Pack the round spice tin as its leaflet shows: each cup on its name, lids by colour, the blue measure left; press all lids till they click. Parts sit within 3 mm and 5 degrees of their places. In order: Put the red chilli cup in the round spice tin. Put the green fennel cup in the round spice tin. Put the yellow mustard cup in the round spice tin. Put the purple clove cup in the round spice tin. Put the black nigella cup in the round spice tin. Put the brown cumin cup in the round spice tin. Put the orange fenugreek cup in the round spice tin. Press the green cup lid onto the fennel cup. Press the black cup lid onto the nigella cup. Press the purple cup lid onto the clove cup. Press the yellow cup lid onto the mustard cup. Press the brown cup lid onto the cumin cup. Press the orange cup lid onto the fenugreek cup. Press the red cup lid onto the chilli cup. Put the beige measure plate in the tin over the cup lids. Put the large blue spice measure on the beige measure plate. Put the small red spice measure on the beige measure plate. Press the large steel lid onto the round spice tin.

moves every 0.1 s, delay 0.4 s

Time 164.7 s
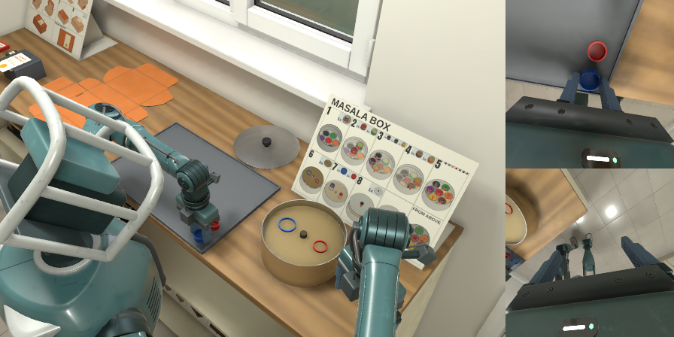C543 R547693362499600500544500410110e527659293 L467759458500600500574500432038e406698501

L519467500
L530466499e532493500
L539470499e540493498
L544475498
L547480498
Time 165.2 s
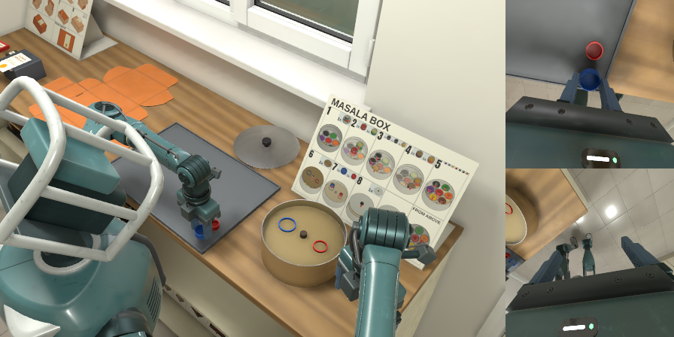C543 R547693362499600500544500410110e527659293 L469753458500600500574500432037e408697501

L549484498
L550487498
L551491498
L550496499
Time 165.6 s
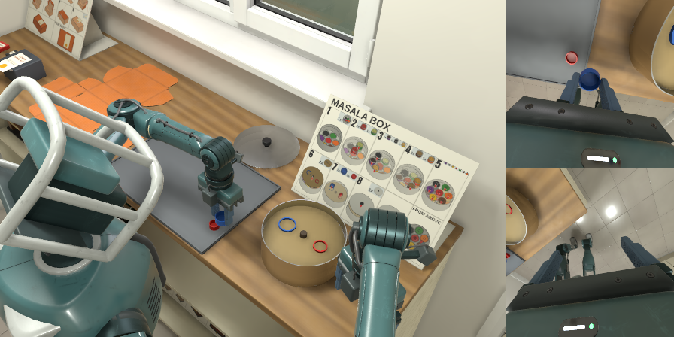C543 R547693362499600500544500410110e527659293 L485739458500600500574500432037e424694500

L546501499
L536506499
L524509499
L512507500
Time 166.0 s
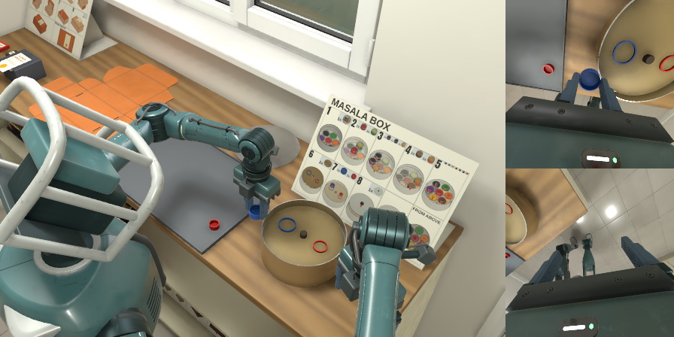C543 R547693362499600500544500410110e527659293 L507733457499600499574500432037e443693494

hold
L500500501
L500500501
L500501501
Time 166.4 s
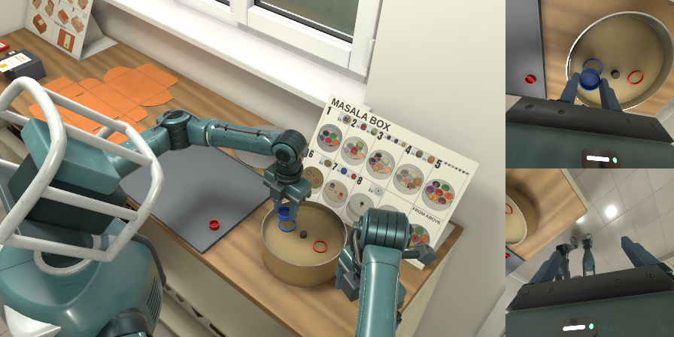C543 R547693362499600500544500410110e527659293 L523735456500600500574500432037e455693486

L500507501
L500513501
L500515500e499504500
L500513500e498502501
L500509500
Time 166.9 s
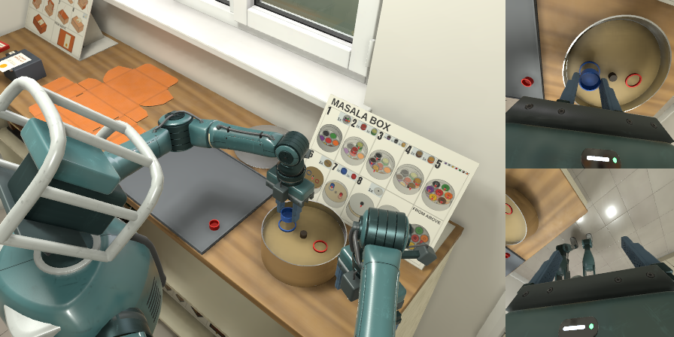C543 R547693362499600500544500410110e527659293 L524736457500600500574500432037e456693486

L500507500
L500504500
L500505500
hold
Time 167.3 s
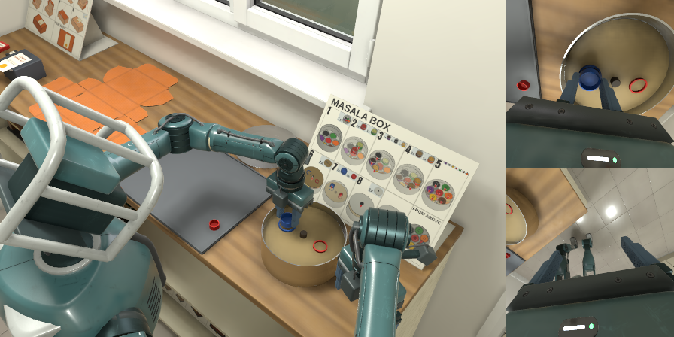C543 R547693362499600500544500410110e527659293 L524742457500600500574500432037e455695486

hold
L500487500
L500473500
L500477500
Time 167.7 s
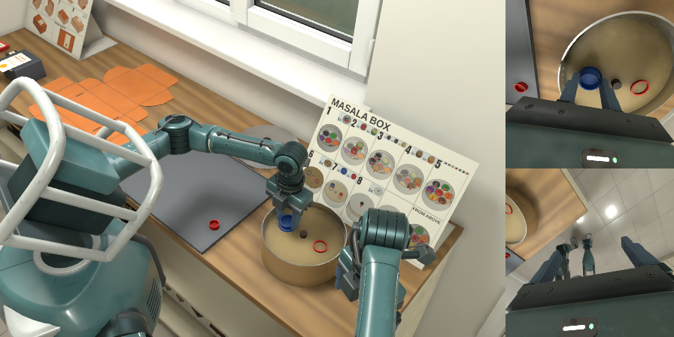C543 R547693362499600500544500410110e527659293 L524743457500600500574500432038e455696486

hold
hold
hold
L500500499496500504500
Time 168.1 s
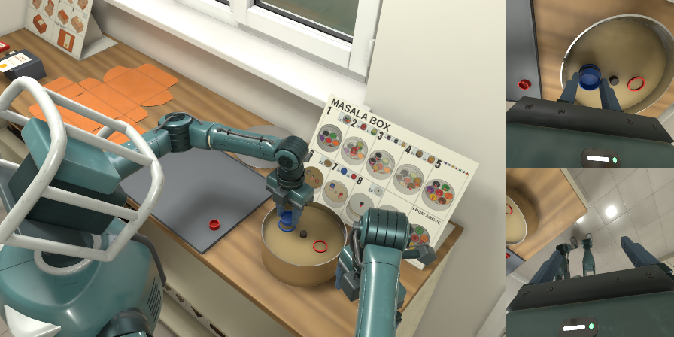C543 R547693363499600500544500410110e527659293 L524737457500600500574500432038e456693486

L500500499493500507500
L500500500491500508500
L500500500492500508500
L500500500495500505500
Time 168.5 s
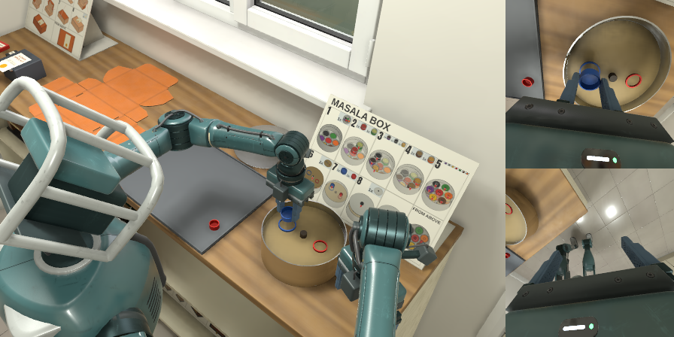C543 R547693362499600500544500410110e527659293 L524736457500600500574500432038e456693486

hold
hold
L499506500
L499513500
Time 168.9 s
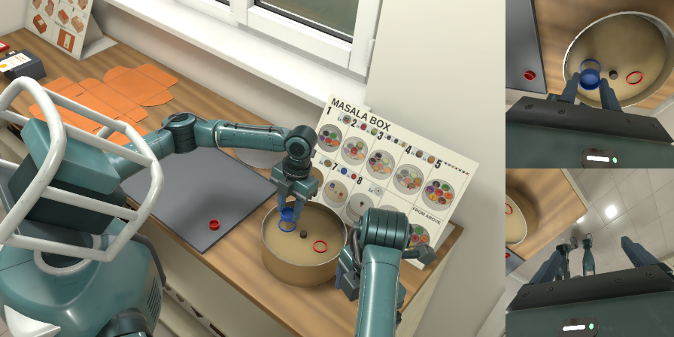C543 R547693362499600500544500410110e527659293 L524736457489599487574500432038e459693484

L500515499
L500513500
L500510500
L500507500
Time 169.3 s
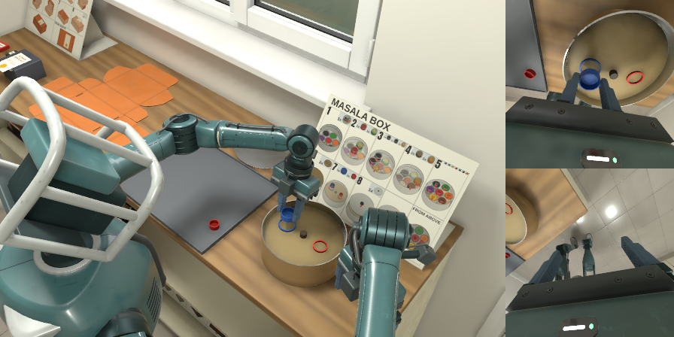C543 R547693362499600500544500410110e527659293 L524736456487598486574500432038e459694483

L500505500
L500503500
L500502500
hold
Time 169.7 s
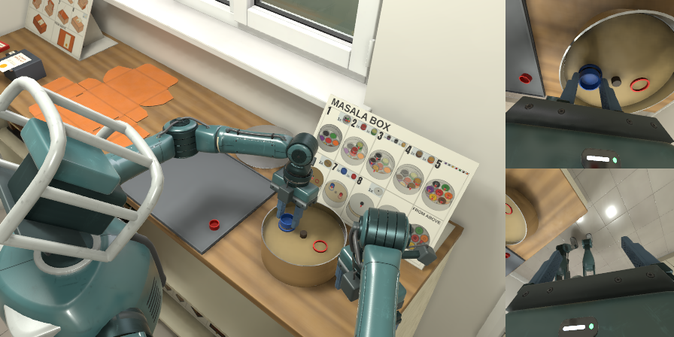C543 R547693362499600500544500410110e527659293 L523742456487598486574500432038e458697483

hold
L500500500500500500510
L500500500500500500507
hold
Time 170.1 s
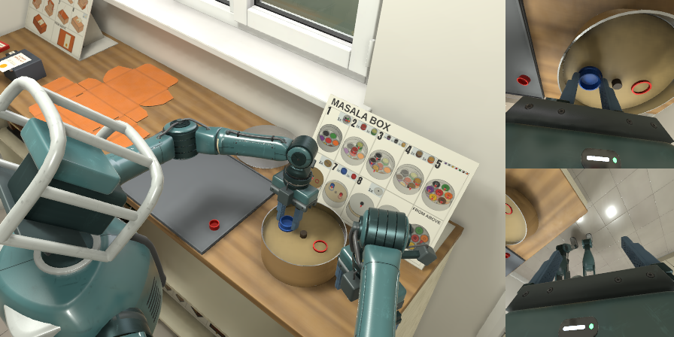C543 R547693362499600500544500410110e527659293 L523744456487598486574500432038e458697483

hold
L500498500
L499487500
L497475501
